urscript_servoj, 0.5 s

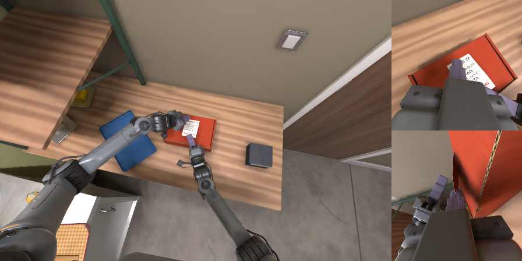R joints 1 -5 -39 59 14 18 98, 491 85 103, 88 44 -16, -17 0 -98, 0. L joints 28 31 -51 77 -27 -18 42, 583 114 129, 52 -48 -71, -67 -74 0, 0. Torso joints 622. Base. Camera 215 9 929, 36 6 -93, 16 -99 0
servoj([0.0097, -0.0904, -0.6869, 1.0311, 0.2449, 0.3202, 1.7017]) # right
rq_move(255) # right
servoj([0.4863, 0.5373, -0.8931, 1.3355, -0.4724, -0.3211, 0.7267]) # left
rq_move(255) # left
set_torso([0.622])
set_base([0.000, 0.000, 0.0000])

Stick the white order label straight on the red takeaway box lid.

servoj([0.0172, -0.1014, -0.6816, 0.9887, 0.2436, 0.3498, 1.7038]) # right
servoj([0.4834, 0.4598, -0.9252, 1.2421, -0.4097, -0.3067, 0.6747]) # left
set_base([0.000, 0.000, 0.0002])
